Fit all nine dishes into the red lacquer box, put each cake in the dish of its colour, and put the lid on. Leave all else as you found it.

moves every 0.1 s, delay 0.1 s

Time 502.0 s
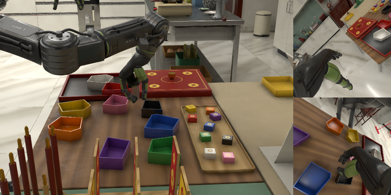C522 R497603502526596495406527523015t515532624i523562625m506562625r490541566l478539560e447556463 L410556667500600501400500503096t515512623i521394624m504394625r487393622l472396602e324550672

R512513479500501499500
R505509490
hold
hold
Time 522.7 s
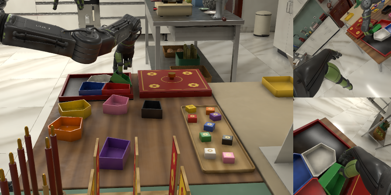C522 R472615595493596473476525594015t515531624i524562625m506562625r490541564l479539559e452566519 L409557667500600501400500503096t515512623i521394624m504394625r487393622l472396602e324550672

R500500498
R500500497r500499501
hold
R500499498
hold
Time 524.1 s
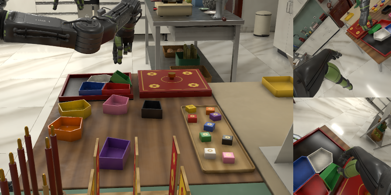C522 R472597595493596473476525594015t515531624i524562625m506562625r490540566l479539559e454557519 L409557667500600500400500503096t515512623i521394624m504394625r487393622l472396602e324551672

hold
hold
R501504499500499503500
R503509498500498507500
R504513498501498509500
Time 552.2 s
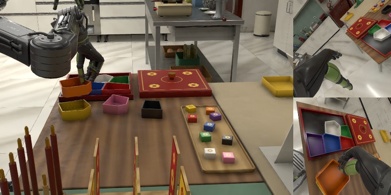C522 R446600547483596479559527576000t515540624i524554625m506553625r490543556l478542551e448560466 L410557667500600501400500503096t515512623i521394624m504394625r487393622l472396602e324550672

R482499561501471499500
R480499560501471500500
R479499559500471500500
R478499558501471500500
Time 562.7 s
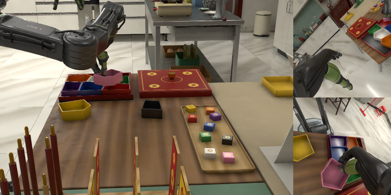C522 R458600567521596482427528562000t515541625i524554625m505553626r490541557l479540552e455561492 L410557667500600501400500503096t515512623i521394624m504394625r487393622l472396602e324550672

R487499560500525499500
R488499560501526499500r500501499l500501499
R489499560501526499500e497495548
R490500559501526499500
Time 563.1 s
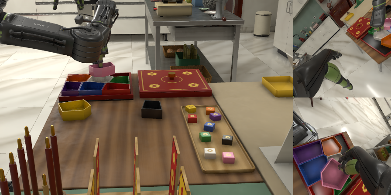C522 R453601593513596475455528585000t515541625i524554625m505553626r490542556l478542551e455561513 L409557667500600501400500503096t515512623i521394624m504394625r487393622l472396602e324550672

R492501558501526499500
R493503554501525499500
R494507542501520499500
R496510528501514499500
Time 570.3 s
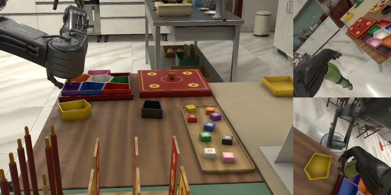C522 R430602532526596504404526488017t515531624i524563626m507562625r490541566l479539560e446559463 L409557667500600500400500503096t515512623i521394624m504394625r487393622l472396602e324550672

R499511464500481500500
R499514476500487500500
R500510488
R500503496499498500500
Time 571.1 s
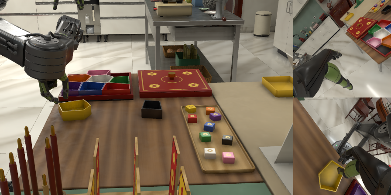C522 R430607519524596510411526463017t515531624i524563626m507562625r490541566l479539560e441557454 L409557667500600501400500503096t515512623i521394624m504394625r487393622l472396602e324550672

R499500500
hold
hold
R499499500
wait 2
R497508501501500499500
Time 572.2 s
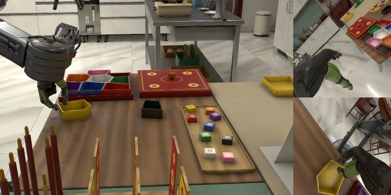C522 R429615520526596511411528464017t515531624i524563626m507562625r490541566l479539560e441560455 L409557667500600501400500503096t515512623i521394624m504394625r487393622l472396602e324550672

R499509500t500505500i500494500m500495500
R499505499
Rt500505500i500493500m500495500
Rt500505500i500493499m500494500
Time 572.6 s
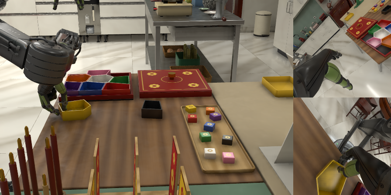C522 R429618520526596511411528464007t515535624i524557626m507557625r490541566l479539560e441561455 L409557667500600501400500503096t515512623i521394624m504394625r487393622l472396602e324550672

Rt500505500i500493499m500495500
R500499500t500505500m500494500
Rt501504499i499498499m499498499
Rt501510496i498496498m499496497r500500498l500500498
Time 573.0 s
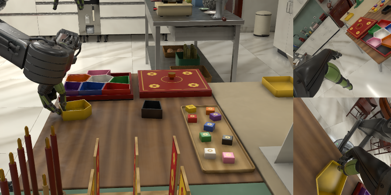C522 R429618520526596511411528464001t515537625i525553626m507553626r490541566l479539560e441561455 L409557667500600501400500503096t515512623i521394624m504394625r487393622l472396602e324550672

Rt502517493i497493497m499494496r500500497
Rt502517493i498492497m499493496l500500497
Rt502517493i498491496m499492496r500500497
R499497499t502516494r500500497l501500498
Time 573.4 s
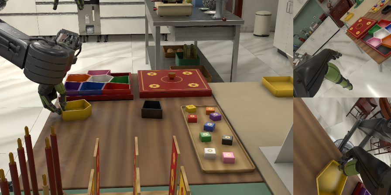C522 R429618520526596511411528464000t515539624i524553625m506553625r490540563l479540557e441561455 L409557667500600501400500503096t515512623i521394624m504394625r487393622l472396602e324550672

R499487499i498491497m500492496l501501498
R500475500i498492497r500500497l501501498
R500467503500502500500
R501464509500506499500r500500497l500500498
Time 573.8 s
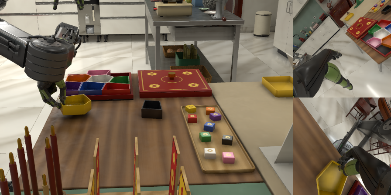C522 R429609520526596511411528465000t515539624i524552625m506553625r490541560l479540555e442558455 L409557667500600501400500503096t515512623i521394624m504394625r487393622l472396602e324550672

R506472527500515499500
R511482545500524500500r500501497l500500498
R514491554500528500500
R515496557500529499500
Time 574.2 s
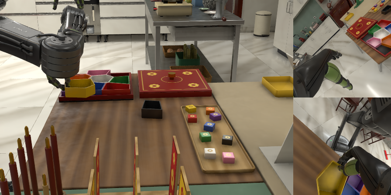C522 R433601537528596502404528493000t515539624i524552625m506553625r491541557l479540552e449560470 L410557667500600501400500503096t515512623i521394624m504394625r487393622l472396602e324550672

R516499557501530499500t502517493r499501499l500501499e515504544
R518500557501530499500e512502543
R520500556501530499500
R521499557501530499500
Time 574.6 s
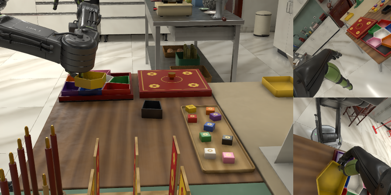C522 R441601561526596489411528535000t515539624i524552625m506553625r490542556l478541551e455562489 L409557667500600501400500503096t515512623i521394624m504394625r487393622l472396602e324551672

R523499557501530498500
R524500556500529498500
R526500555500529499500
R528499555501530499500
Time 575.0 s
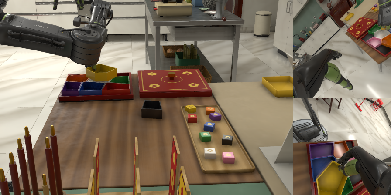C522 R451601586519596478434528570000t515538624i524552625m506553625r490542556l478541551e455562509 L409557667500600501400500503096t515512623i521394624m504394625r487393622l472396602e324551672

R529499554501530498500
R530500553501530498500
R531501550500529498500
R530503546500527498500
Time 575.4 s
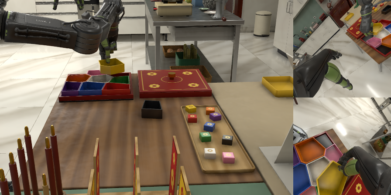C522 R463601609508596472471529591000t515538624i524552625m506553625r490542556l478541551e451558530 L409557667500600501400500503096t515512623i521394624m504394625r487393622l472396602e324551672

R524508536501522498500
R518511523501516498500
R511508510500508498500
hold
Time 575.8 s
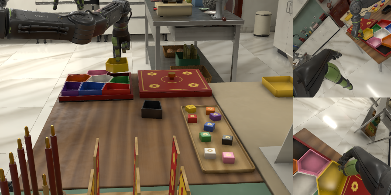C522 R470605621501596471494529595000t515538624i524552625m506553625r490542556l478541551e444556543 L409557667500600500400500503096t515512623i521394624m504394625r487393622l472396602e324550672

hold
hold
hold
hold
hold
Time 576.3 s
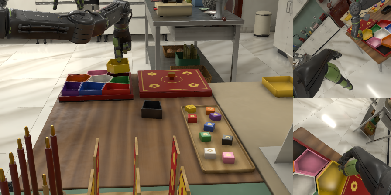C522 R470605620502596471494529595000t515538624i524552625m506553625r490542556l478541551e444556543 L409557667500600500400500503096t515512623i521394624m504394625r487393622l472396602e324550672

R500498498
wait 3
R501501497499502501500t501517493m499493497r500501499
R503503495498504502500
R502505496
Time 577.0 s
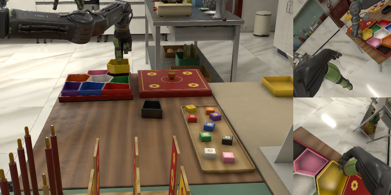C522 R471606620500595470496530595000t514538624i524552625m506553625r490542556l478541551e444556543 L409557667500600501400500503096t515512623i521394624m504394625r487393622l472396602e324550672

R500505498
R499506499
R499506498
R497506497
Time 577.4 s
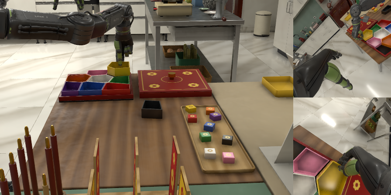C522 R471609619500595469497531595000t514538624i524552625m506553625r490543556l478541551e444558543 L409557667500600500400500503096t515512623i521394624m504394625r487393622l472396602e324550672

R497505496
R498504497e500500498
R499505498
R499506499
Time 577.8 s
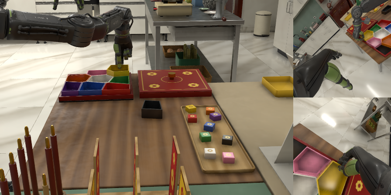C522 R471612619500595469497531595000t514538624i524552625m506553625r490543556l478541551e444559542 L409557667500600501400500503096t515512623i521394624m504394625r487393622l472396602e324550672

R499508499
R499506499
R499504499
R499502499
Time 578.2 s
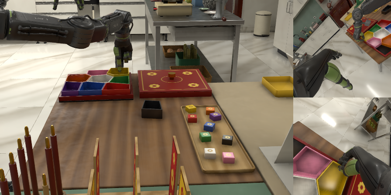C522 R471615619500595469497531595000t514538624i524552625m506553625r490543556l478541551e443560543 L409557667500600500400500503096t515512623i521394624m504394625r487393622l472396602e324550672

R499501498t501513495i499495498m500495497
Rt500505498i500498499m500498499
Rt500499500i500501500m500501500
Rt500497500i500504500m500503500
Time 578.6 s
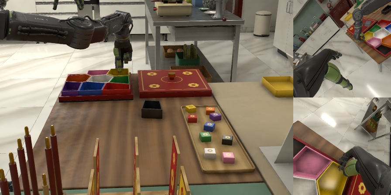C522 R471616619500595469497531595001t514537624i524552625m506553625r490543556l478541551e443560542 L409557667500600501400500503096t515512623i521394624m504394625r487393622l472396602e324550672

Rt500496500i500506500m500506500
Rt501494500i501511500m500509500r500500503l500499502
Rt501496500i500512501r500499503l500498505
Rt501498500i500512501m500507501r500498507l500499504
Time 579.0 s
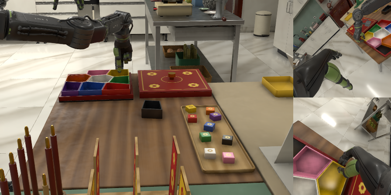C522 R471615619500595469497531595013t515531624i524558624m506560624r490542558l478540553e443560543 L409557667500600501400500503096t515512623i521394624m504394625r487393622l472396602e324550672

Ri500510502r500499504
R500499499m501504501r500500504l500500502
R500498499i501501501r500501503
R499497499i500496500m501504502r500500502
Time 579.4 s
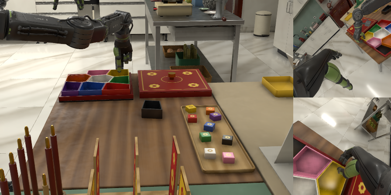C522 R471615619500595469497531595019t515531624i524568626m506562624r490541563l478540557e443560543 L409557667500600500400500503096t515512623i521394624m504394625r487393622l472396602e324550672

R499498499i500495500r500500502l501500502
Ri500496500m500502502
Rm500499500r500499501
R499497499m500497499r500499501l500500501
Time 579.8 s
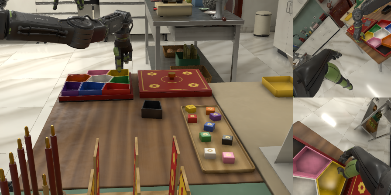C522 R471615619500595469497531595018t515531624i524563626m507565626r490541565l479540558e443560543 L409557667500600500400500503096t515512623i521394624m504394625r487393622l472396602e324550672

R499488499l500499501
R500477496501499500500
R503471486501495500500
R505471474501489500500
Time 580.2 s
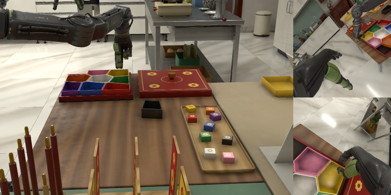C522 R471607617501595470494530595016t515531624i524562626m507563625r490540566l478539559e446557540 L409557667500600500400500503096t515512623i521394624m504394625r487393622l472396602e324550672

R509479459500482500500
R511489447500477501500e517500458
R512496442501475501500
R513499441501474501500
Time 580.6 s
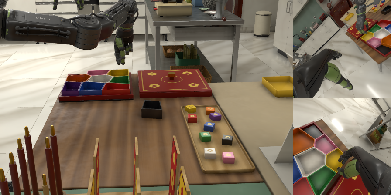C522 R476601597510596473465529589016t515531624i524562626m507562625r490540566l478539559e453557522 L409557667500600500400500503096t515512623i521394624m504394625r487393622l472396602e324550672

R513500441500475501500
R513500441500475501500
R513500442500475501500
R514499442500476501500
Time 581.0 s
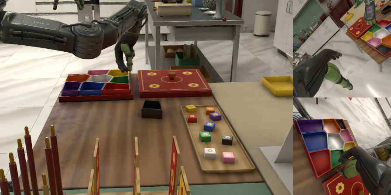C522 R482601573519596479435528570016t515531624i524562626m507562625r490540566l478539559e456559504 L409557667500600500400500503096t515512623i521394624m504394625r487393622l472396602e324550672

R515500441500476501500e500496466
R515500441500476501500e500494469
R516500442500477501500e498495471
R516501443500478501500e497496474
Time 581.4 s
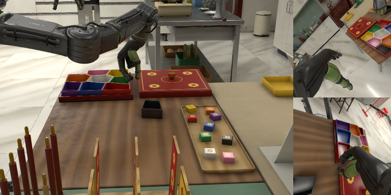C522 R490602548524596488414527543016t515531624i524562626m507562625r490540566l478539559e456557489 L409557667500600501400500503096t515512623i521394624m504394625r487393622l472396602e324551672

R516504445500478501500e496495476
R515506450500480501500e497497482
R511510463500485501500
R507513476499490500500
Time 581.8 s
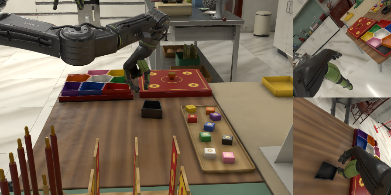C522 R496605528525597496405526518016t515531624i524562626m507562625r490540566l478539559e454557480 L409557667500600501400500503096t515512623i521394624m504394625r487393622l472396602e324550672

R504509488499495500500
R501502496500498500500
R499499500
hold
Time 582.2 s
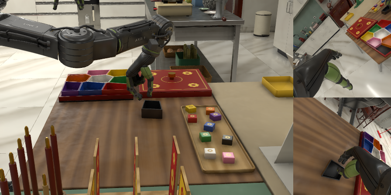C522 R497607525526597497404526513016t515531624i524562626m507562625r490540566l478539559e454557480 L410557667500600501400500503096t515512623i521394624m504394625r487393622l472396602e324550672

hold
hold
hold
R498499501
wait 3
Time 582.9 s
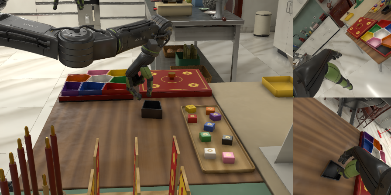C522 R497607525526597496404526513016t515531624i524562626m507562625r490540566l478539559e454557480 L409557667500600501400500503096t515512623i521394624m504394625r487393622l472396602e324550672

R498507500500500499500
R497516501500500498500
R497519500
R498517499
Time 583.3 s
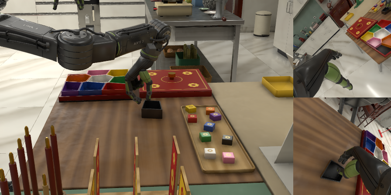C522 R496613525527596496405528513016t515531624i524562626m507562625r490540566l478539559e453560479 L409557667500600501400500503096t515512623i521394624m504394625r487393622l472396602e324550672

R499513500
R499509500t500504500i500494500m499495500
R499504500
R499501500t500504500i500493499m500495500
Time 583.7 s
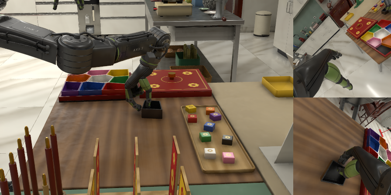C522 R496618525527596496405528513010t515534624i524558626m506559625r490540566l478539559e453561479 L410557667500600501400500503096t515512623i521394624m504394625r487393622l472396602e324550672

Rt500504500i500493499m500495500
Rt500504500i500494500m500495500
Rt500504500m500495500
Rt500501500i499499500m500499500
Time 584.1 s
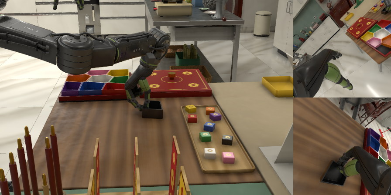C522 R496618525527596496405528513002t515536625i524553626m506554626r490540566l478539559e453562480 L409557667500600501400500503096t515512623i521394624m504394625r487393622l472396602e324550672

R500499499t501507497i498497498m500498498r500500499l501500499
Rt501514495i498495497m499496497r500500497l501500497
Rt502517493i498493496m499493496
Ri498492497r500500497
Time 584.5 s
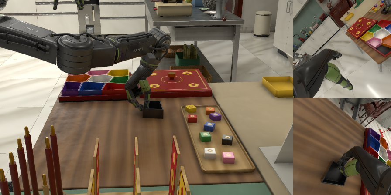C522 R497618525527596496405528513000t515538624i523552625m506553625r490540563l479539557e453562480 L410557667500600501400500503096t515512623i521394624m504394625r487393622l472396602e324550672

R499496500t502515495r500500497l501501497
R499486500i498491497
R499475500501501499500r500500497
R497467502501502499500r500500497l500500498
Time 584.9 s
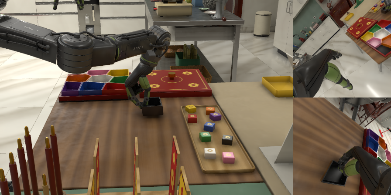C522 R497613525528596497405528513000t515539624i523552625m506553625r490540560l479540554e453560479 L410557667500600501400500503096t515512623i521394624m504394625r487393622l472396602e324550672

R492465508500503500500
R480472524500509500500e503491503
R468481539500516500500r500501498l500501498
R462490547500520499500
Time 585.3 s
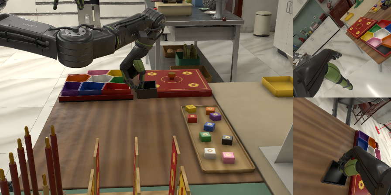C522 R489601535527596493408528526000t515539624i523552625m506553625r491540558l479540553e454557479 L410557667500600501400500503096t515512623i521394624m504394625r487393622l472396602e324550672

R460496549500521499500
R460499550500522500500r499501499l500501499
R461499551501522500500
R461499551501522500500e503506524
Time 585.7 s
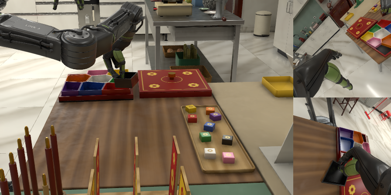C522 R472600556524596485420529553000t515539624i523552625m506553625r490541556l478541551e455560486 L409557667500600501400500503096t515512623i521394624m504394625r487393622l472396602e324550672

R461499550501522500500t501514494r500502499e503504526
R462498550500522500500e503502532
R462499550500522500500
R463498551501523500500
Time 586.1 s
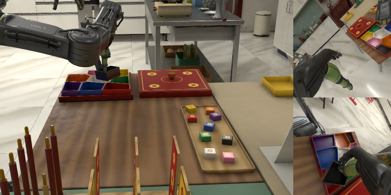C522 R455600578518596477442529576000t515539623i523552625m506553625r490543556l478542551e456562500 L409557667500600501400500503096t515512623i521394624m504394625r487393622l472396602e324551672

R463499551501523500500
R463498550501523499500
R464499550500524499500
R465500549500524500500
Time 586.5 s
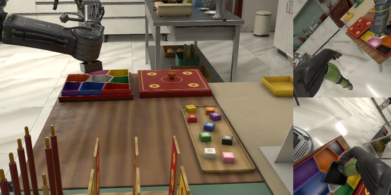C522 R439601600510596473471529591000t515539623i523552625m506553625r490543556l478542551e453563520 L409557667500600501400500503096t515512623i521394624m504394625r487393622l472396602e324550672

R467502545501522500500
R474507535501518500500
R482510523501513500500
R491507510
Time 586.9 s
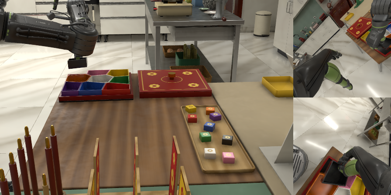C522 R427604616502596471496529596000t515539623i523552625m506553625r490543556l478542551e447564535 L409557667500600500400500503096t515512623i521394624m504394625r487393622l472396602e324550672

R497501502
hold
R500499499500500500500
hold
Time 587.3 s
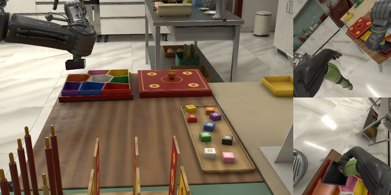C522 R426605617501596472497528596000t515539623i523552625m506553625r490543556l478542551e446565536 L409557667500600501400500503096t515512623i521394624m504394625r487393622l472396602e324550672

R500499498501500500500
R502499496507501502500e505505485
R505501495513501505500e508511474
R504502495510500504500
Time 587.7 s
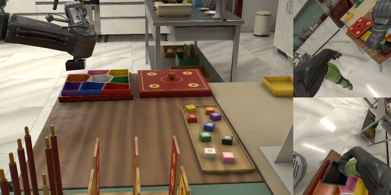C522 R427605617498598481498519598000t515539623i523552625m506553625r490543556l478542551e448567530 L409557667500600500400500503096t515512623i521394624m504394625r487393622l472396602e324550672

R501503497504500501500t501514495m500494498
R499504500501500500500
R499505500
R499506499
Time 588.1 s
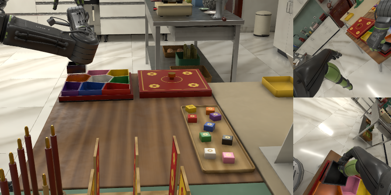C522 R427607617497599485497515599000t514539624i523552625m506553625r490543556l478542551e448569528 L409557667500600500400500503096t515512623i521394624m504394625r487393622l472396602e324551672

R500507498
R502506497
R502505496
R501504497
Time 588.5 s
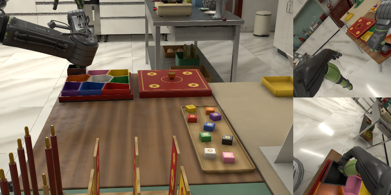C522 R428611616497599484497515599000t514539624i523552625m506553625r490543556l478542551e448571527 L409557667500600501400500503096t515512623i521394624m504394625r487393622l472396602e324551672

R500505498
R500507499
R499509499
R499508499
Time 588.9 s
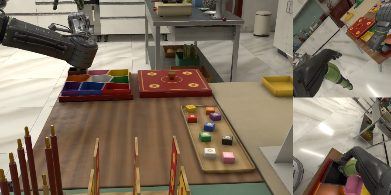C522 R428614616497599484497516599000t514539624i523552625m506553625r490543556l478542551e447573526 L409557667500600501400500503096t515512623i521394624m504394625r487393622l472396602e324551672

R499505498
R500502498
R500501499t501511496i499494497m500496497
Rt500504499i500498499m500499499
